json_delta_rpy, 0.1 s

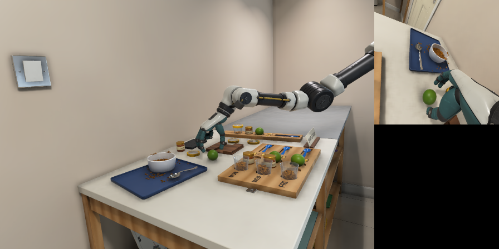R 597 -564 51, 0 0 -100, 91 -42 0, 58, tips 14 10 124, 24 84 126, 6 84 125, -10 40 65, -21 39 59. Base. Camera 1140 135 316, -52 -83 -18, -84 54 -7

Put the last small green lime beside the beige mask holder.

{"arm": {"position": {"x": 0.1, "y": 0.2, "z": -7.0}}}
